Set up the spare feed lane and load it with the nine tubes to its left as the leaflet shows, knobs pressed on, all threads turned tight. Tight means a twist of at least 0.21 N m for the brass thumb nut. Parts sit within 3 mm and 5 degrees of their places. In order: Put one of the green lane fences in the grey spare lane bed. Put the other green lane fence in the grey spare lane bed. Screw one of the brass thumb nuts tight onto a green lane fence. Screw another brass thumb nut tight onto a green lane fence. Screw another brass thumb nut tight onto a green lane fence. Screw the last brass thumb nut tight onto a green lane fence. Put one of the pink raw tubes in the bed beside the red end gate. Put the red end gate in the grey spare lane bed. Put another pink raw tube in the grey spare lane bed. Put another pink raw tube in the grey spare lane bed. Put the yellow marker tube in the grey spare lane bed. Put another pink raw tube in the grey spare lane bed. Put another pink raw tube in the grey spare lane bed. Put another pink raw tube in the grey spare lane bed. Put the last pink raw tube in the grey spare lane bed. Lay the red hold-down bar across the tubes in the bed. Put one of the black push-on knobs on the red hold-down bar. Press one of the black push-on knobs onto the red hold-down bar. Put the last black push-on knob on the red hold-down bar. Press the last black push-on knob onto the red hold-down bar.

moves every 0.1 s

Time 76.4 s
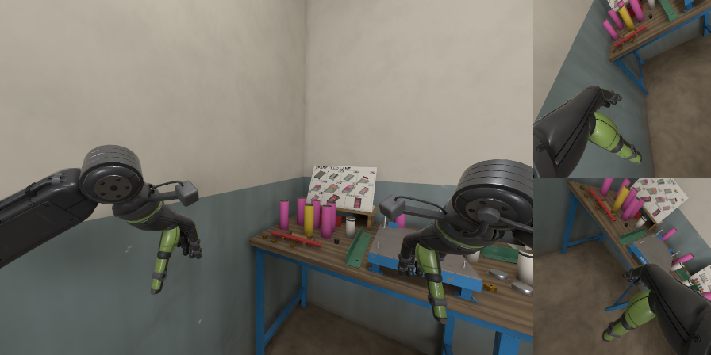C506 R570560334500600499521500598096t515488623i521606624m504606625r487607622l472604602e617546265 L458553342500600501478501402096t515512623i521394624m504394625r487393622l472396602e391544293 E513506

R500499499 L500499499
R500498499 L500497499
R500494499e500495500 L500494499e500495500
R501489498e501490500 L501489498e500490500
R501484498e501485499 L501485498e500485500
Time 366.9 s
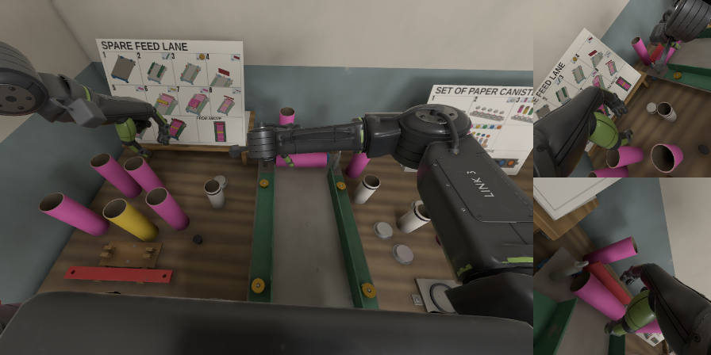C555 R521617358548587512509482598082t515498624i524595625m506595625r490540566l479539559e569558312 L439578328500600500454500411030t515476624i523431625m506431625r490460566l479461560e371547259 E503555

R508479506506502517500
R510486507506502517500
R512493508506502517500
R513496510506503518500
R513498511506503518500
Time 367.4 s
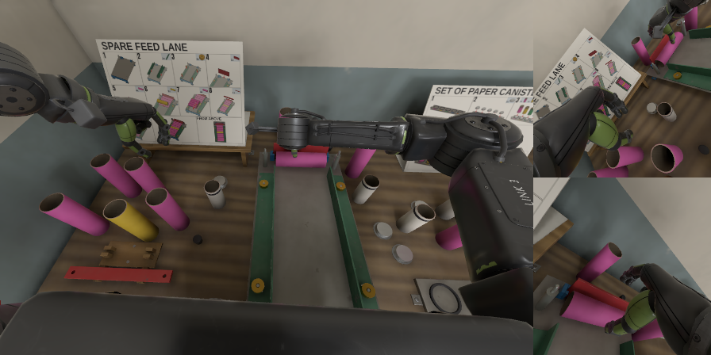C555 R525611364514597522522476595082t515498624i524595625m506595625r490540566l479539559e585559307 L439579328500600500454500411030t515476624i523431625m506431625r490460566l479461560e370547259 E503555

R514499512506502517500
R514500513506502517500e525507487
R514499514506502518500e524507486
R515497514505502518500e523508485
R515495514504502518500e521507485
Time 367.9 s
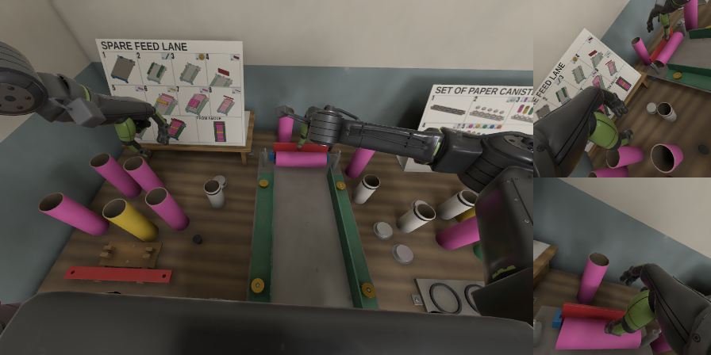C555 R531610373484594531534476591082t515498624i524595625m506595625r490540566l479539559e599563300 L439578328500600500454500411030t515476624i523431625m506431625r490460566l479461560e370547259 E503555

R515495512504502518500e519508485
R515494510504502518500e519507484
R515494508503502519500
R515493507503502519500
R514494506503502518500
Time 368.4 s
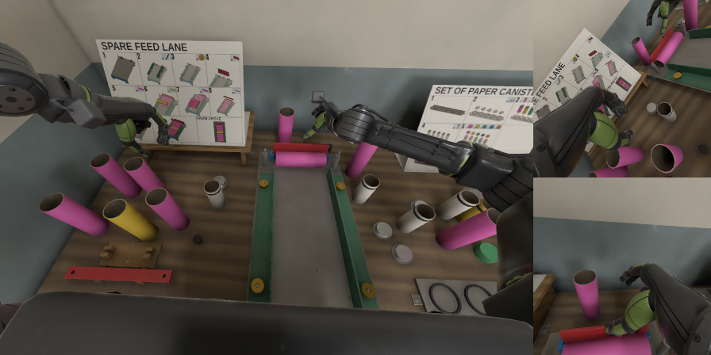C555 R537607378457583536543483589082t515498624i524595625m506595625r490540566l479539559e609567291 L439579328500600500454500411030t515476624i523431625m506431625r490460566l479461560e370547259 E503555

R511495506503502518500
R507498507503502518500
R503501508503502518500
R496505510504502518500e497517496
R489509512504502518500
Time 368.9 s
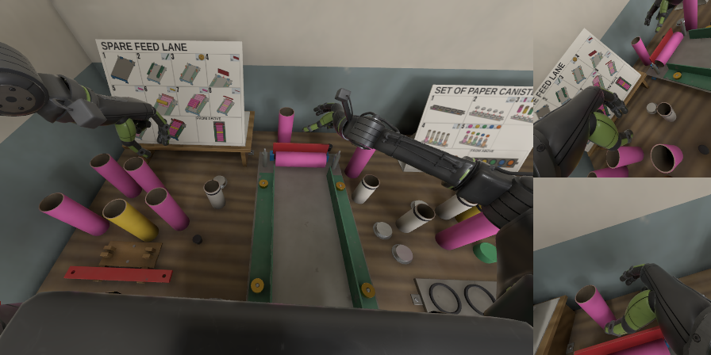C555 R537607384432559543551496586082t515498624i524595625m506595625r490540566l479539559e611574286 L439578328500600500454500411030t515476624i523431625m506431625r490460566l479461560e370547259 E503555

R484512512503502514500
R483512511502502508500
R488508506501501504500
R495503501
hold
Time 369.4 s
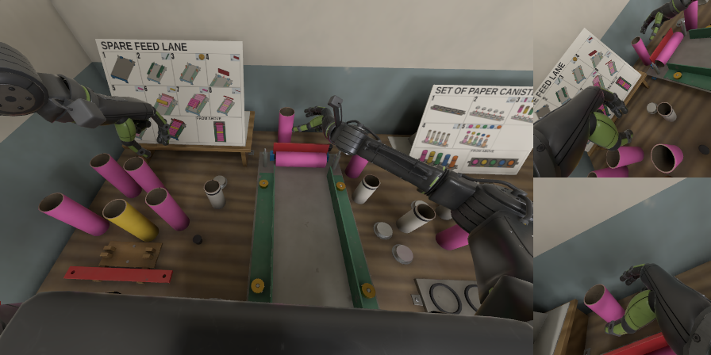C555 R531611388426550545552500585082t515498624i524595625m506595625r490540566l479539559e605583288 L439578328500600500454500411030t515476624i523431625m506431625r490460566l479461560e370547258 E503555

hold
R496503503t500503500i500497500m500497500
R489507507t500505500i500494500m500495500
R485509509t500505500i500494500m500495500
R484510509t500505500i500494500m500495500
